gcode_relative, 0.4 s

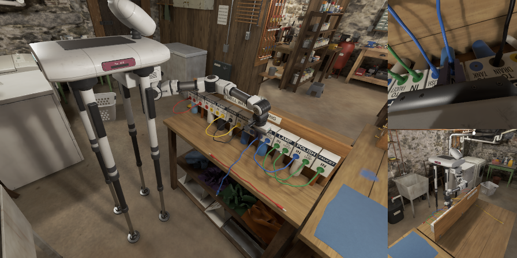R 533 -601 1003, 29 0 -96, 0 100 0, 11. Base. Camera -281 -943 1625, 55 59 -59, 75 -66 4

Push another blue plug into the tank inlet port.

G91 G1 X13.2 Y1.3 Z-1.0 A0.0 B-1.3 C0.0 S0.0
M100 (base) -0.2 0.1 0.0
